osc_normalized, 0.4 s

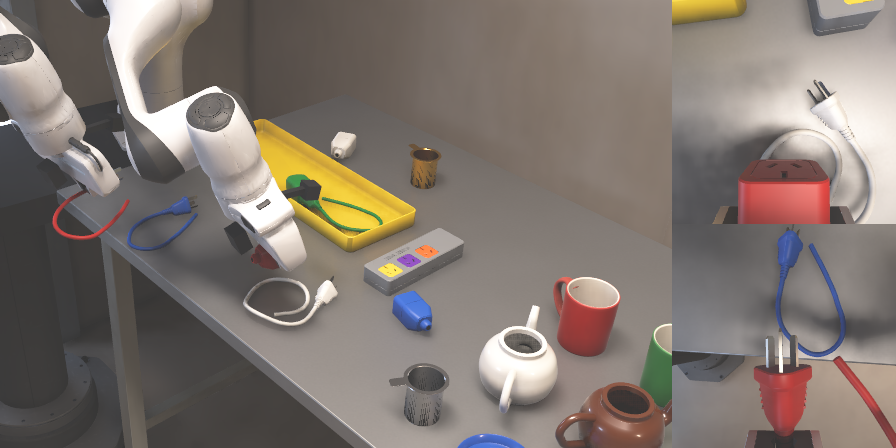R 475 25 123, -6 36 -93, 99 17 0, 10. L 764 204 87, 3 35 -93, 100 -7 0, 42. Camera 1733 -436 861, -67 53 -53, 60 80 4

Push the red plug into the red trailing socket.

[0.000, 0.000, 0.000, 0.000, 0.000, 0.000, 1.00, -0.109, 0.066, 0.022, 0.003, -0.006, -0.452, 0.21]
